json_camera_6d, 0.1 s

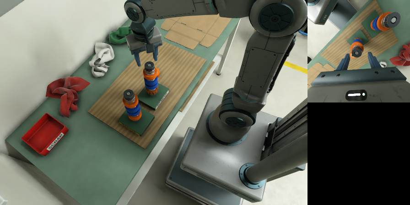R -26 -160 773, 6 49 87, -93 34 -13, 56. Base. Camera 1693, -6 -49 -87
{"arm": {"position": [-0.026, -0.160, 0.773], "rotation": [0.356, 0.804, -0.476, -0.933, 0.338, -0.127], "gripper": 0.056}, "base": [0.000, 0.000, 0.000]}

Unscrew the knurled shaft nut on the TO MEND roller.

{"arm": {"position": [-0.023, -0.162, 0.778], "rotation": [0.338, 0.812, -0.476, -0.939, 0.322, -0.117], "gripper": 0.056}, "base": [0.000, 0.000, 0.000]}
